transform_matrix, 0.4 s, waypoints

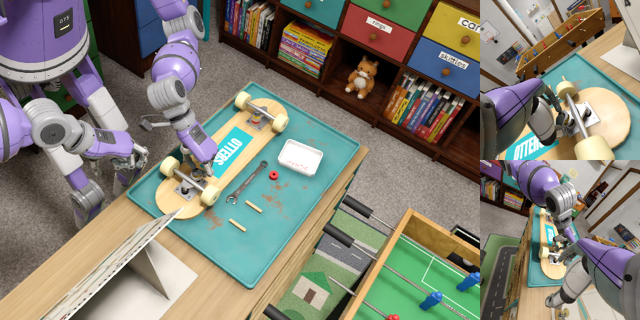R 332 -139 178, 0 0 -100, 50 87 0, 74, tips 15 2 124, 23 91 125, 6 91 125, -10 40 66. L 424 26 65, 0 -1 -100, -100 -4 0, 2, tips 17 -34 107, 19 -57 109, 6 -45 63, -10 -43 56. Base. Camera 827 -478 967, -30 53 -79, 80 59 9
right matrix: -0.867 0.498 -0.002 0.332 0.498 0.867 0.000 -0.139 0.002 -0.001 -1.000 0.178; gripper: 0.074; thumb: 0.015 0.002 0.124; index: 0.023 0.091 0.125; middle: 0.006 0.091 0.125; ring: -0.010 0.040 0.066
left matrix: 0.036 -0.999 -0.004 0.424 -0.999 -0.036 -0.006 0.026 0.005 0.004 -1.000 0.065; gripper: 0.002; thumb: 0.017 -0.034 0.107; index: 0.019 -0.057 0.109; middle: 0.006 -0.045 0.063; ring: -0.010 -0.043 0.056
base: 0.000 0.000 0.000

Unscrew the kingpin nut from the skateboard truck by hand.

right gripper: 0.075; index: 0.023 0.092 0.125
left matrix: 0.680 -0.733 0.002 0.420 -0.733 -0.680 -0.004 0.025 0.004 0.001 -1.000 0.064; gripper: 0.000; thumb: 0.020 -0.042 0.103; index: 0.020 -0.048 0.104; middle: 0.006 -0.044 0.063
